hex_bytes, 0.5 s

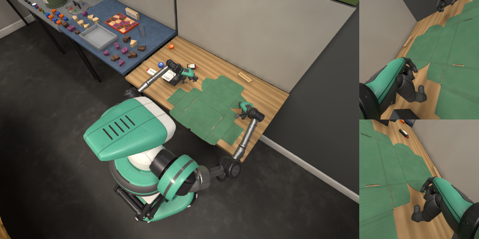R 369 1071 635, 0 99 13, -9 -13 99, 26, tips 16 18 106, 16 75 108, 6 44 74, -10 41 66, -22 39 60. L 36 1053 889, 10 99 0, -99 10 -10, 25, tips 16 -19 106, 16 -75 107, 6 -44 74, -10 -40 66, -21 -39 59. Base. Camera 1124, -3 88 48, 100 4 0

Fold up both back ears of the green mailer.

7ED83789B800800800B9D8008008008008008008008008008008008008008008007BE732A6E803809821BCA800800800800800800800800800800800800800800800800800800
